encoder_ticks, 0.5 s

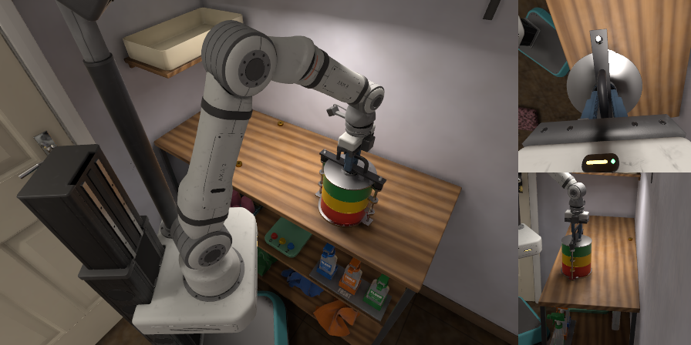R joints -33 17 109 0 54 -103, 460 257 208, 0 0 -100, 69 72 0, 23. Torso joints 433. Base. Camera 236 -379 810, -5 72 -70, 100 0 -7
1676,2239,3285,2048,2668,872,23,433,0,0,2048

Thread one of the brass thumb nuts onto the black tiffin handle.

1676,2241,3286,2048,2664,872,36,433,0,0,2048
